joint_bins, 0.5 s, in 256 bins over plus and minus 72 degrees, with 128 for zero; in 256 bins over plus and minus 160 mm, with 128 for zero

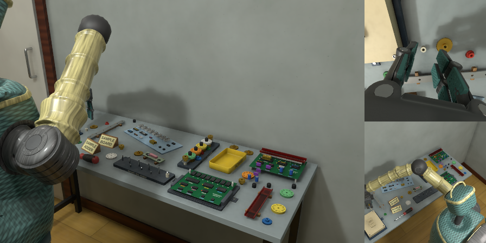R joints 125 -16 42 75 -31 -56 -7, 739 282 81, 0 0 -100, 89 -45 0, 38. Torso joints 545. Base. Camera -483 -908 715, 82 43 -38, 46 -89 0

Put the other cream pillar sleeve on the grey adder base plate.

127 127 127 129 128 130 134 40 128 128 128 128
